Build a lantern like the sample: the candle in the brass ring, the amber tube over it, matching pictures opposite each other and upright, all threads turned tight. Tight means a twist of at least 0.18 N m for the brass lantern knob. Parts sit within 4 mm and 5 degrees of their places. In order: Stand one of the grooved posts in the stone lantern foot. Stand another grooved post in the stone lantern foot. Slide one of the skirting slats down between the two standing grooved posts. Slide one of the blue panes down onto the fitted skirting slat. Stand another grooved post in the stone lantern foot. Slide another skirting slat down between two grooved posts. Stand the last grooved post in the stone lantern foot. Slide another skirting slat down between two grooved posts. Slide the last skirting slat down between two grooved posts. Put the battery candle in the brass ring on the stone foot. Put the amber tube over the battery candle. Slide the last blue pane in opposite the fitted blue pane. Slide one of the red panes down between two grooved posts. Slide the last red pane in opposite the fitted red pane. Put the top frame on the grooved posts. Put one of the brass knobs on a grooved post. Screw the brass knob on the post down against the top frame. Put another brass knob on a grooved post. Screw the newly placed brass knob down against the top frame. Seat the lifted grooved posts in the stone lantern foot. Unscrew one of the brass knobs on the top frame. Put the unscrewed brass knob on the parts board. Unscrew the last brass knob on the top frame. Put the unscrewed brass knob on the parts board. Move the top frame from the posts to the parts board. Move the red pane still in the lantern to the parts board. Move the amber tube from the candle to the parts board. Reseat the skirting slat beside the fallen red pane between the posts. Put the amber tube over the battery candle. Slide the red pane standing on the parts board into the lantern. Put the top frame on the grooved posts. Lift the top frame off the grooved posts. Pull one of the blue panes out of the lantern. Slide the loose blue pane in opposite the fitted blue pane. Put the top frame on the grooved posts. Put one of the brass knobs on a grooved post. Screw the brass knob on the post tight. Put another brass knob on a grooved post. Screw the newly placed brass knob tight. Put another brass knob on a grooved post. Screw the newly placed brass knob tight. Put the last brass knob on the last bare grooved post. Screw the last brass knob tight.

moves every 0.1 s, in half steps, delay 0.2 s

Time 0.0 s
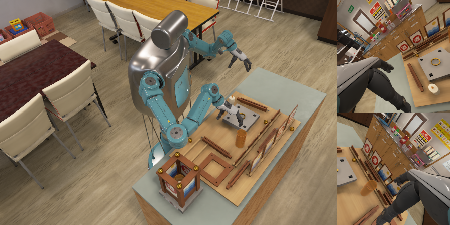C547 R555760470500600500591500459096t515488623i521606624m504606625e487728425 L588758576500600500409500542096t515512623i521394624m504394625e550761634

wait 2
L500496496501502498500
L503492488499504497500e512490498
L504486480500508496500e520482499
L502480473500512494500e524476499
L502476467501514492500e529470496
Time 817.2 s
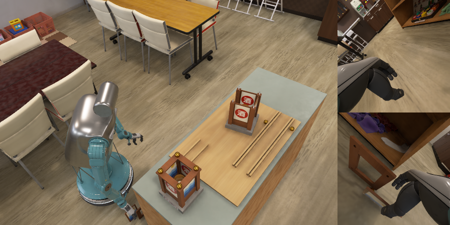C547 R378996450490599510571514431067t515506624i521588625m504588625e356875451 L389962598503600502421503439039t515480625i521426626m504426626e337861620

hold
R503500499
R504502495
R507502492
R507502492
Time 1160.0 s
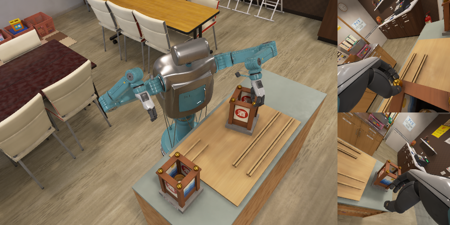C547 R455738469500600500541500409035t515522624i524572625m507571625e394741502 L595760498495600501464497593016t514470624i524438625m506439625e630730578

hold
hold
hold
L501500498
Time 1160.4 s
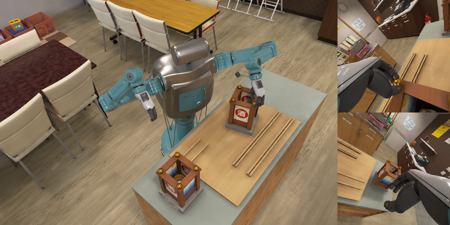C547 R455738469500600500541500409035t515522624i524572625m507571625e394741502 L595760498495600501465497593016t514470624i524438625m506439625e630731579

L503502499
L501504498
L500508500
L500512500
L500514500
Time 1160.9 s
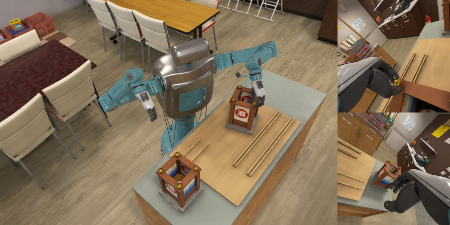C547 R455738469500600500541500409035t515522624i524572625m507571625e394741502 L595760498495600501465497593016t514470624i524438625m506439625e630731579

L500508500
Lt503481494m500507498
hold
hold
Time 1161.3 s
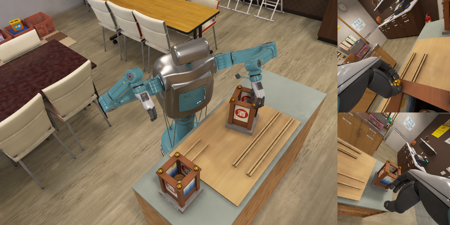C547 R455738469500600500541500409035t515522624i524572625m507571625e394741502 L595762498495600501465498593017t514471624i524439625m506440625e631732579

hold
L500504500500496500500t502490498i499505499m500504499
Lt500499500i500501500m500500499
L497504503500496496500t500501500i500499500m500499500
L494506504499492491500t500499500i499500500
L495506502501456492500t500500499i500500499e479468472
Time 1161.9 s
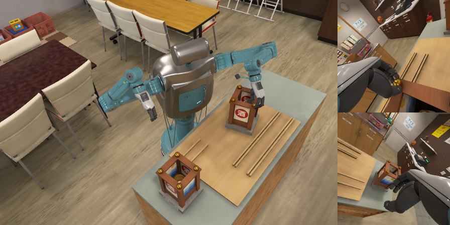C547 R455738469500600500541500409035t515522624i524572625m507571625e394741502 L595762498495600500463498593018t514472625i525438625m506439625e631732579

L496504500503418497500t500499500m500501500
L497500501500398500500i500502500
L498500499500400500500i499502500m500503499e440444440
L500498500501438498500t501496499i499500500m501503499
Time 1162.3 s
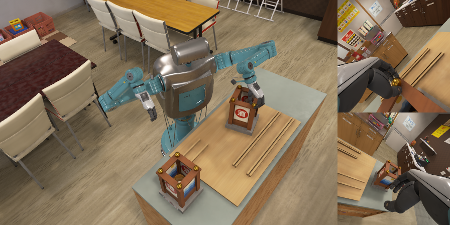C547 R455738469500600500541500409035t515522624i524572625m507571625e394741502 L594763498499600500430499571021t514472624i525437625m506437626e627726573

L499498502501486498500t502491498i499501499m500504498
L499500502500544500500t502492498
L500500500500588500500t501494498
L502498501500608500500t500494498i499503499m500505498
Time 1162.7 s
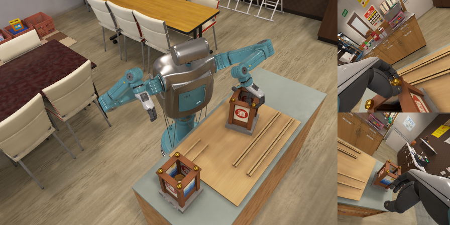C547 R455738469500600500541500409035t515522624i524572625m507571625e394741502 L594763498500600500411500546019t515471624i524437625m506437625e619719565

L502498501500610500500t499493498
L502500501499610502500t499489498i499505499m500507498
L502498501499612502500t499486496i499507498m500508497e527544545
L502498501500612500500
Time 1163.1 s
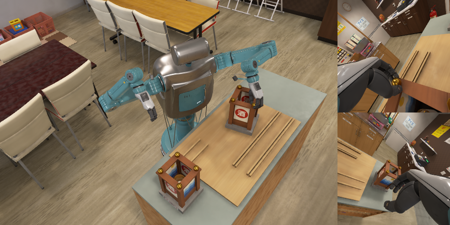C547 R455738469500600500541500409035t515522624i524572625m507571625e394741502 L595763499500600501460499591019t516470624i524437625m506437625e629729578

L502500501498612499500t498489497i499505499m500507498
L503498499500612500500t498491497i499503499m500505498
L503498499500612500500t498493498
L499500497500612500500t497495498i500502499m500504498
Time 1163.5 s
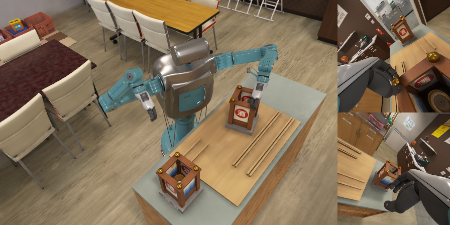C547 R455738469500600500541500409035t515522624i524572625m507571625e394741502 L595763499500600500548500588018t516470624i524437625m506437626e634738582

L498500499500612500500t497496499e469504415
L500500500500614500500t497495499e456488410
L500500500500606500500t499495499
L498500499501566498500t500498500i500501500m500501500
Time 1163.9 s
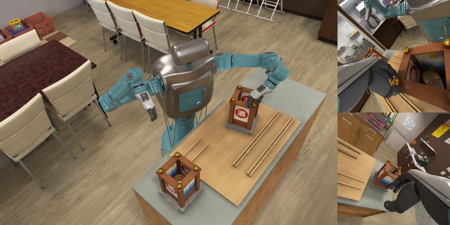C547 R455738469500600500541500409035t515522624i524572625m507571625e394741502 L595763498499600500597501525019t515471624i524437625m506437625e630742568

L498500499501514496500t501500500i500499500m500499500
L502498501501456496500t500501500i500498500
L501500503501412498500t500502500i500498500m500498500e543496577
L501500503498392499500t500503500i500497500m500497500
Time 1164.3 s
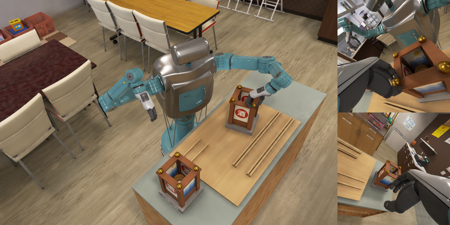C547 R455738469500600500541500409035t515522624i524572625m507571625e394741502 L595763498500600500600500492021t515472625i524437625m506436626e623741556

L499500502498388499500t500505500i500495500m500494500
Re499500502 L499500502500388500500e524486582
L499500502499388502500
L497500501499388502500
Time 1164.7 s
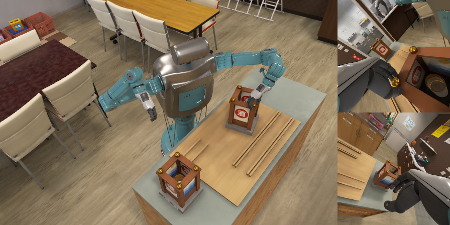C547 R455738469500600500541500409035t515522624i524572625m507571625e394741502 L595763498501600501577499564029t515475624i524432625m506431626e632740574

L497500501499388502500i499499501
L498500499499388502500m501500500e485454500
Re501504496 L499498497500388500500t500498500i499501500m501502500
L498498499500388500500t501495499m500502499
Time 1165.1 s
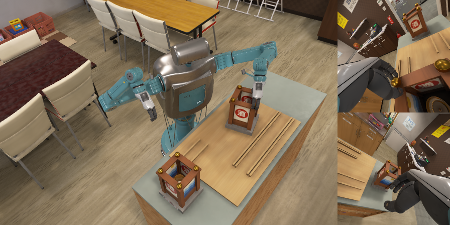C547 R455738469500600500541500409035t515522624i524572625m507571625e394741503 L595764499500600501505499600033t515477624i524430625m506429626e633735583

L499500497500388500500t501491499i500504499m500504499e453442439
L499500497500388500500t500498500i500502500m500502500
L498498499498396499500t500498500i500504500m500504500
L498500499500436500500t500499501m500504501
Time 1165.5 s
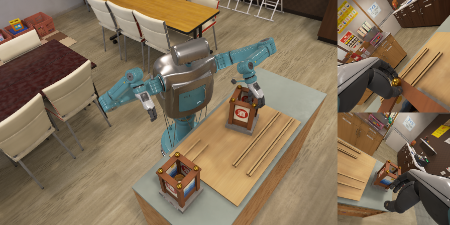C547 R455738469500600500541500409035t515522624i524572625m507571625e394741502 L595763498500600500431500572024t516471624i523432625m506432625e626723575

L500502500500486500500t500501500i500499500m500501500
L501502503500544500500t500495499i500501500m500502499e522512530
L501500503500588500500t500492497i500503499m500503498
L500500500500608500500t500494499i500503500m500502499
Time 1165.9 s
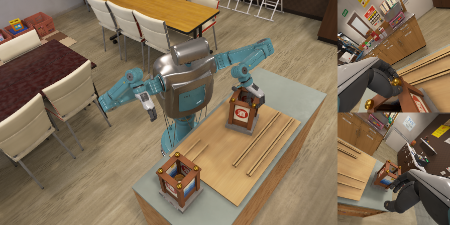C547 R455738469500600500541500409035t515522624i524572625m507571625e394741502 L594763498500600500411500546023t515472624i523434625m506435625e619718566

L500500500500612500500t500494499i500503499m500503499e549554567
L500500500500612500500t500493498i499504499
L500500500500612500500t501491497m500504498
L502500501500612500500t501490497i499505499m500505498
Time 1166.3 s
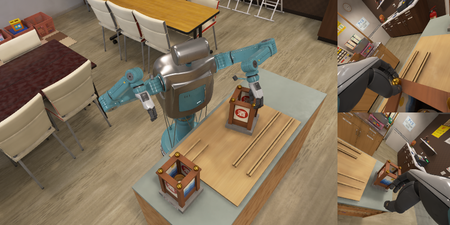C547 R455738469500600500541500409035t515522624i524572625m507571625e394741502 L595763499500600500469500595019t516469624i524434625m506435625e629727579

L503500499500612500500t501488497i499506499m500506498e510534495
L501500498500612500500t501488496i499507498
L501500498500612500500t500486496i499508498m500507498
L499500497500612500500m500508498
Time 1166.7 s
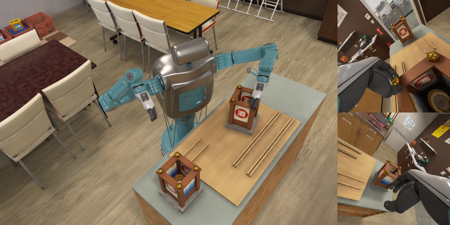C547 R455738469500600500541500409035t515522624i524572625m507571625e394741502 L595763499500600501548499588018t516468624i524435625m506436624e633736583

L498500499498612499500i499508498e471506416
L498500499498612499500
L500500500501606498500
L498500499501568498500t499488496i499506498m500506497
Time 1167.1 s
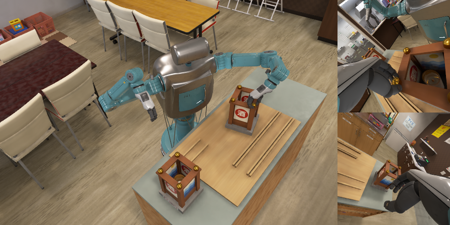C547 R455738469500600500541500409035t515522624i524572625m507571625e394741502 L595763498499600500597501525017t516468624i524435625m506437625e630740568

L499500502501526498500t499489497m500505498
Lt499490497i499505498m500504498
Lt499492498i499504499m500504499
Lt500495499i499502500m500502499
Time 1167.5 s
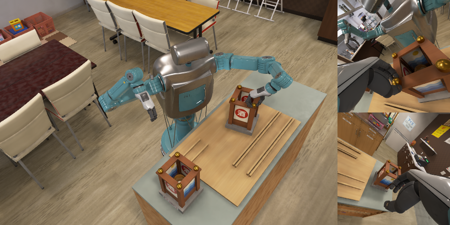C547 R455738469500600500541500409035t515522624i524572625m507571625e394741502 L595763498499600500599501485018t516469624i524436625m506437625e623740556

L500500500501498498500t500498500i500501500m500501500
L500500500500488500500t500500499i500500499m500499500
L500500500500452500500t500501500i500499500m500499500e526498543
L502500501500412500500t500501500i500498500m500498500
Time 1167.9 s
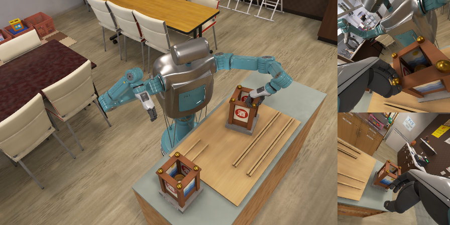C547 R455738469500600500541500409035t515522624i524572625m507571625e394741502 L595763498500600500599500486019t516470624i524435625m506436625e623740556

L501500503500392500500t500502500i500498500m500497500e544492595
L499498504500388500500t500505500i500496500m500495500
L499498502500388500500t500505500i500496500m500495500
L500500500497388501500t500504500m500497500
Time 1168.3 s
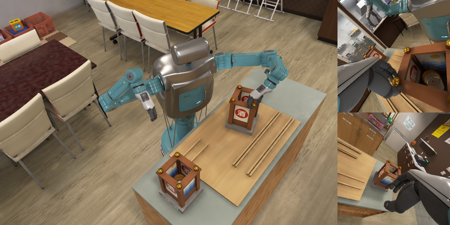C547 R455738469500600500541500409035t515522624i524572625m507571625e394741502 L595763498501600501588499547024t515472624i524433625m506433625e630740569

L497500501497388501500e504472551
L497498501499388502500
L498498499499388502500t500501500
L498500499499388502500t500499500i500502500m500502500e475448477
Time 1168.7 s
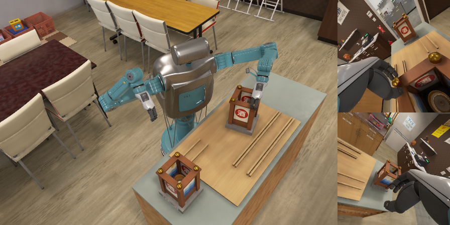C547 R455738469500600500541500409035t515522624i524572625m507571625e394741502 L595763499501600501525499597032t515476624i524429625m506430625e633736583

L498500499500388500500t500497500i500501500
L499498497498388499500t500499500m500502500
L499500497498388499500t500496500i500504500m500505500e442446428
L499500497500396500500m500505500
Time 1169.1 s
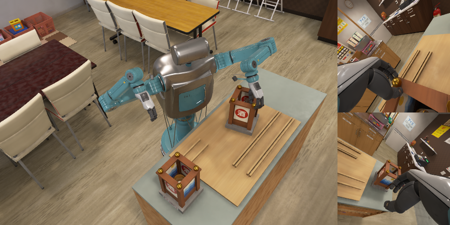C547 R455738469500600500541500409035t515522624i524572625m507571625e394741502 L595763499500600501447499585029t515475624i524430625m506431625e628725579

L498498499500436500500i500504500
L500500500500486500500t500497500i500504500m500502500
L501502503500544500500t500497499i499501500m500502499
L499502502502588501500t501491498i499503499m500505498e548534558
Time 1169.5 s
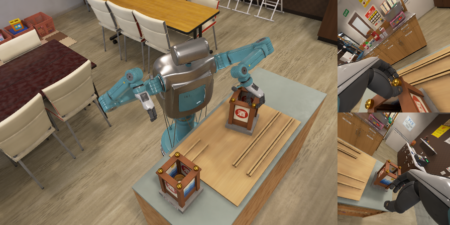C547 R455738469500600500541500409035t515522624i524572625m507571625e394741502 L594763498500600500409500541022t515472624i524434625m506435626e618717566

L502502501502608501500t501489497i499503499m500506498
L500500500499612502500t500489497i499505498
L500500500499612502500t500488497i499506498m500505498e541556555
L500500500500612500500t500488496i499507498m500506497
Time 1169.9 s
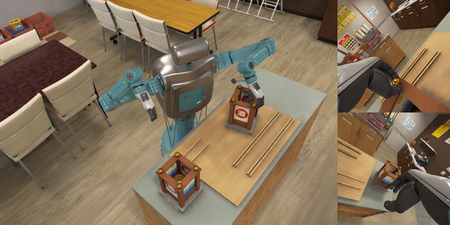C547 R455738469500600500541500409035t515522624i524572625m507571625e394741502 L595763499500600501451499587019t516470624i523435625m506437625e626723576

L500498500498612499500t500486496i500508498m500507497
L502500501498612499500
L503500499500612500500e500524468
L501500498500612500500
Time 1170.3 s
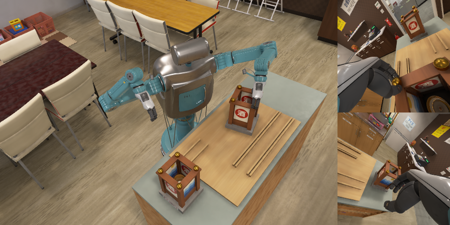C547 R455738469500600500541500409035t515522624i524572625m507571625e394741502 L595763499500600500530500596018t516469623i524436625m506437625e633734584

L500498500500612500500
L500500500500612500500
L498500499500612500500e459500409
L498498499498604499500t500490497i499506498m499505498
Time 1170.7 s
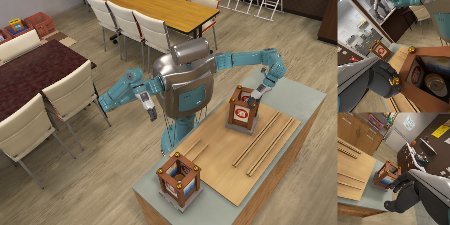C547 R455738469500600500541500409035t515522624i524572625m507571625e394741502 L595763499500600501590500544018t516469624i524436625m507437625e631739573

L498498499498566499500t500497499i500502499m500502499
L500500500501514498500t500501500i500499500m500499500
L501500503501456496500t500501500i500498500m501498500
L501500503501412498500t500501500i500498500m500498500e543496581
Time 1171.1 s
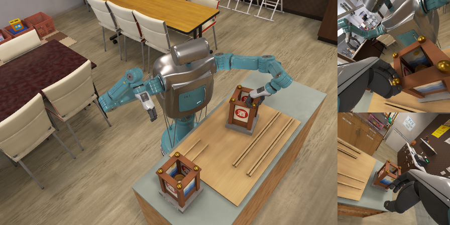C547 R455738469500600500541500409035t515522624i524572625m507571625e394741502 L595763498499600500599501487019t516470624i524436625m506437625e623740557

L501498503500392500500t500502500i500497500m500498500
L501500503500386500500t500504500i500496500m500496500
L500500500498386499500t500503500i500498500
L497500501497388501500i500499500m500496500e512476569
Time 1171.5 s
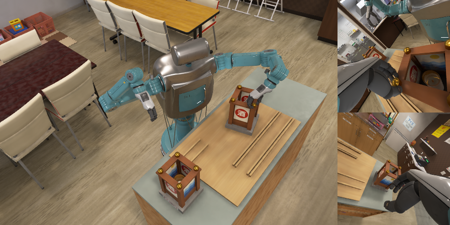C547 R455738469500600500541500409035t515522624i524572625m507571625e394741502 L595763499500600501593499538023t515472624i524433625m507434625e630739569

L497498501497388501500t500502500i500499500
L497498501499388502500
L498500499499388502500
L499500497500388500500t500500501i499501501m500501501e473448475
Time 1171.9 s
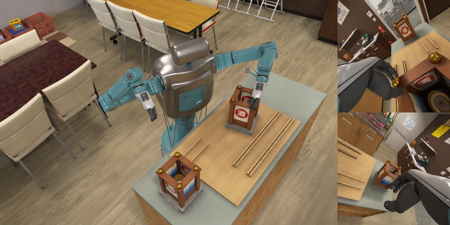C547 R455738470500600500541500409035t515522624i524572625m507571625e394741502 L595763499501600500525499597030t515475624i524431625m507430625e633735584

L498500499500388500500t500497500i499500500m500501500
L498498499498388499500t500499500i500501500m500502500e454440443
L499500497498388499500t500495500i500505500m500505500
L499500497500396500500i500504500e439452431
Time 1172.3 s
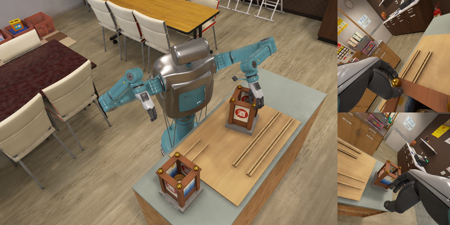C547 R455738469500600500541500409035t515522624i524572625m507571625e394741502 L595763499500600501456499590030t515475624i524431625m507430625e628725579

L498500499500436500500i500504500m500505500
L500498500500486500500i500501500m500502500
L501500503500544500500t501493498i499504499m499505498
L501502503500588500500t501486496i499506498m499507497
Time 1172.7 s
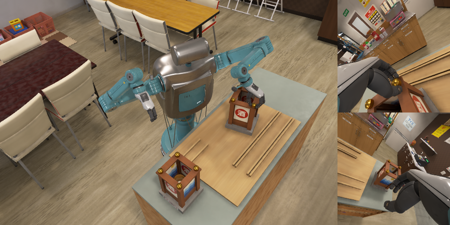C547 R455738469500600500541500409035t515522624i524572625m507571625e394741502 L594763498500600500409500542022t515471624i524435625m507434626e617715567

L502502501500608500500t501484495i499507498m499508497e558548572
L502500501500612500500i499507498
L500500500499612502500
L502500501499612502500t499486496m500508497
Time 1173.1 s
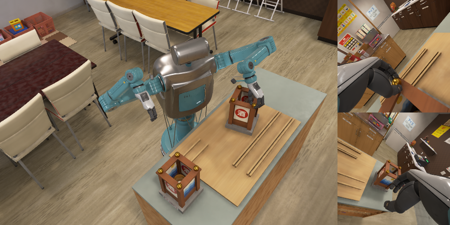C547 R455738469500600500541500409035t515522624i524572625m507571625e394741502 L595763499500600500450500587018t517469624i523437625m506436625e625722576

L503500499500612500500
L503500499500612500500
L503500499499612502500e502528468
L503500499499612502500
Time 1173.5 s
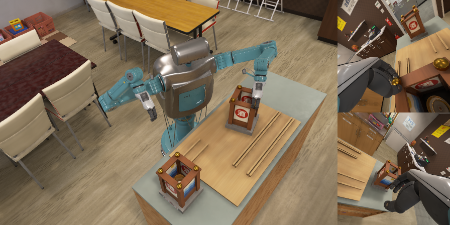C547 R455738469500600500541500409035t515522624i524572625m507571625e394741502 L595763499500600501529499596017t516469624i523437625m506436625e633734584

L501500498500612500500t498487496m500507497
L499500497498614499500e470508411
L499500497498614499500
L499500497501606498500t498488497i500506499
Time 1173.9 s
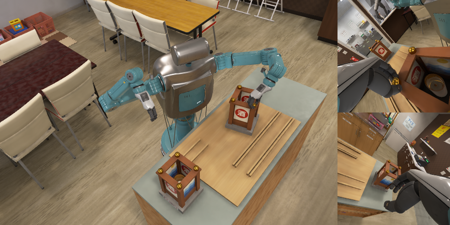C547 R455738469500600500541500409035t515522624i524572625m507571625e394741502 L595763499499600501590500544017t516469624i523437625m506436625e631739574

L499500497501566498500m500506498
L498500499501526498500i499505499
Lt498489497i499504499
Lt498492497i499502499m500504498
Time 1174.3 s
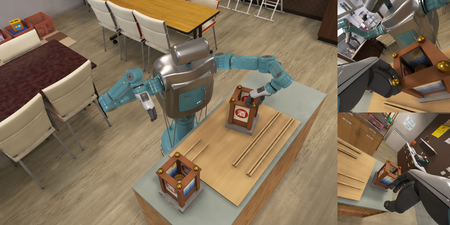C547 R455738469500600500541500409035t515522624i524572625m507571625e394741502 L595763498499600500599501486018t516469624i524437625m506436625e623740557

Lt499495498i500501499m500503499e499494502
L498500499501498498500t500498500i500501500m500501500
L498500499500488500500t500500501i500500501m500499500
L500500500500450500500t500501500i500499500m500499500
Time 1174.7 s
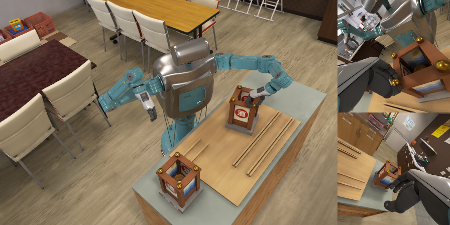C547 R455738469500600500541500409035t515522624i524572625m507571625e394741502 L595763498500600500599500485019t515470624i524437625m506436625e623739556

L502500501500412500500t500501500i500498500m500498500e543498577
L501500503500392500500t500501499i500497499m500497500
L499500502500388500500t500505500i500494500m500494500
L500500500500388500500t500505500i500494500m500495500e523486584
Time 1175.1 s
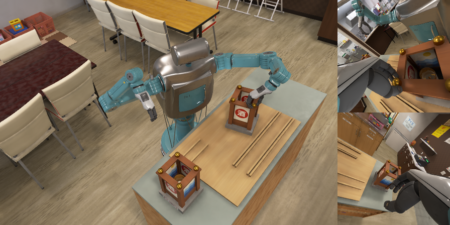C547 R455738469500600500541500409035t515522624i524572625m507571625e394741502 L595763498500600501596500528022t515472625i524435625m506434625e628739565

L500500500498390499500i500496500
L499498502497392501500i500499500
L497500501499392502500e493464528
L498500499499390502500
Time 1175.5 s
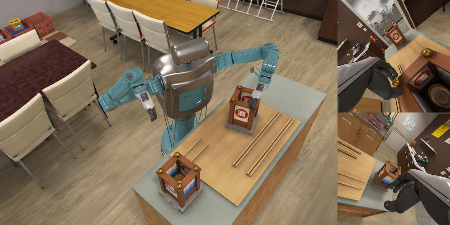C547 R455738469500600500541500409035t515522624i524572625m507571625e394741502 L595763499501600501554499584032t515476624i524429625m506429625e633736581

L498498499499390502500
L498498499500388500500e463440458
L499500497500388500500t500499500i500501500m500502500
L499498497498388499500t500496499
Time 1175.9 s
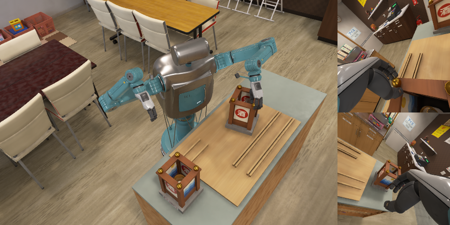C547 R455738469500600500541500409035t515522624i524572625m507571625e394741502 L595763499500600500467499595033t515477624i524429625m506429625e630728583

L499500497500388500500t500498500e433450424
L499500497500386500500t500495500i500504500m500505500
L498500499500392500500e425460434
L498500499500432500500t500496500i500504500m500505500
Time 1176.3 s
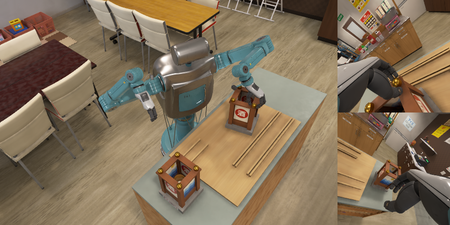C547 R455738469500600500541500409035t515522624i524572625m507571625e394741502 L595763498500600500409500540029t515474624i524430625m506431625e618716569

L500498500500482500500t501500500i500501500m501500500e480486492
L502502501500540500500t500496499i500501500m500503499
L499502502500584500500t501491497i499503499m500505497
L499500502500606500500t501488497i499504499m500506498
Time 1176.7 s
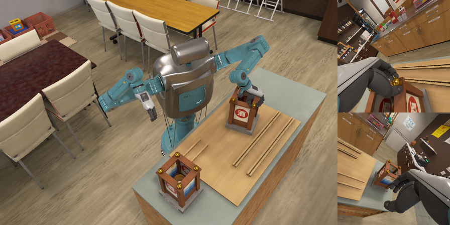C547 R455738469500600500541500409035t515522624i524572625m507571625e394741502 L594763498500600500400500506022t515471624i524434625m506434626e608710560

L501498503500612500500t500488497i499505499m500506498
L502498501500614500500t499488497i499505499m500507498
L502500501499612502500t499487496i499506498
L502500501499612502500t499485495i499507498m500509497e546560557
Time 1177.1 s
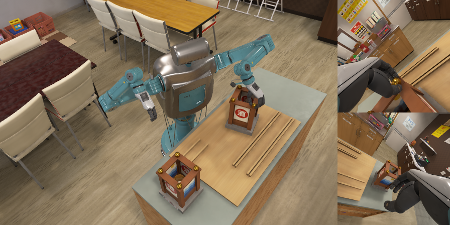C547 R455738469500600500541500409035t515522624i524572625m507571625e394741502 L594763499500600501432500573018t517468624i523435625m506435625e621716573

L502498501499612502500
L503498499499610502500
L503498499499608502500
L503498499497608501500e504528474
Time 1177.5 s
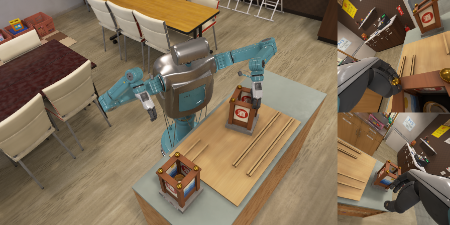C547 R455738469500600500541500409035t515522624i524572625m507571625e394741502 L595763499500600501507499600018t516468624i523436625m507435625e631729584

L501500498498610499500
L501498498500612500500
L501498498500614500500t499486496i500506499
L499500497500614500500e461502403
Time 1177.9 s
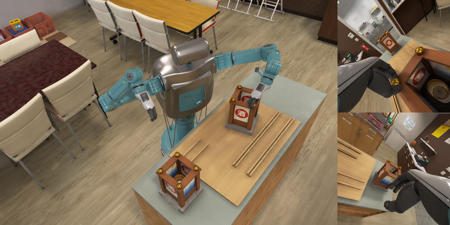C547 R455738469500600500541500409035t515522624i524572625m507571625e394741502 L595764499500600500576500565018t516468624i523436625m507436625e632736579

L499500497500610500500t499489497i499505499m499507498
L499498497502574501500t500495499i499502499m500503499e458486436
L498500499503526499500t500500499i499499500m500499500
L498500499501466496500t500501500i500498500
